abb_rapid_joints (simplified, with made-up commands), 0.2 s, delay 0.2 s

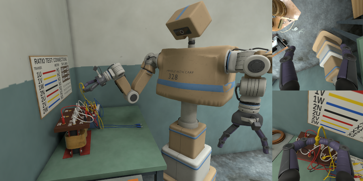R joints 28 13 13 128 -57 -95 146, 508 -403 345, 82 -38 -43, -35 -92 15, 7, tips 0 -13 129, 0 10 130. L joints 102 60 -104 142 -83 1 -71, 251 331 182, 0 0 -100, 47 -88 0, 126, tips 0 75 146, 0 -74 147. Torso joints 532. Base. Camera 880 400 531, -69 -69 -23, -70 71 -3
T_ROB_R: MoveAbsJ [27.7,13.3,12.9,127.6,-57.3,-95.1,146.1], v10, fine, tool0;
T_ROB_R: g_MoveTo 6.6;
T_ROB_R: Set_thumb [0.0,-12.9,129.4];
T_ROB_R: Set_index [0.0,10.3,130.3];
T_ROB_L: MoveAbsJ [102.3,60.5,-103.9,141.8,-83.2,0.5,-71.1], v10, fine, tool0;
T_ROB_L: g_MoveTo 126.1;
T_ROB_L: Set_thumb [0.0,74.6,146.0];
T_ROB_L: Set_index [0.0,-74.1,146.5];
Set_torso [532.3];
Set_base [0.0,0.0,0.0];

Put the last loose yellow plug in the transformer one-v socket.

T_ROB_R: MoveAbsJ [34.8,12.5,16.1,117.1,-52.1,-100.1,147.7], v300, fine, tool0;
T_ROB_R: g_MoveTo 0.0;
T_ROB_R: Set_thumb [0.0,2.5,118.5];
T_ROB_R: Set_index [0.0,-13.3,113.3];
T_ROB_L: MoveAbsJ [102.4,60.5,-103.9,141.9,-83.2,0.6,-71.1], v10, fine, tool0;
Set_base [0.1,-0.1,0.0];
